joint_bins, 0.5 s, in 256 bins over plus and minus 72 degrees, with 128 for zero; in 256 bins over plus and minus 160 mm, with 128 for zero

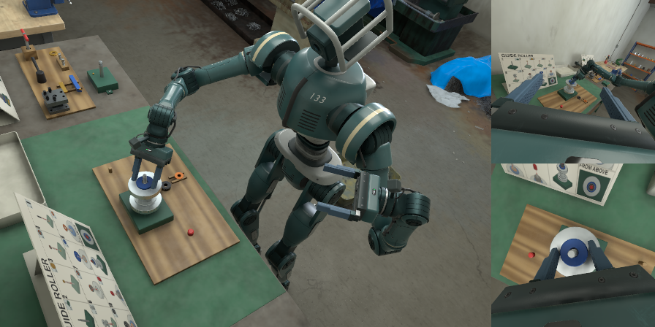R joints 60 30 -56 90 -125 79 16, 586 -113 161, 41 25 -88, 52 -85 0, 56. L joints 5 38 54 132 -65 84 -15, 327 307 423, 62 -78 -7, -78 -62 6, 110. Torso joints 481. Base. Camera 918 606 1095, -50 -48 -72, -79 59 15

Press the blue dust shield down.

129 129 129 130 129 130 129 153 128 128 128 128 128 128 128 255 128 128 128 128
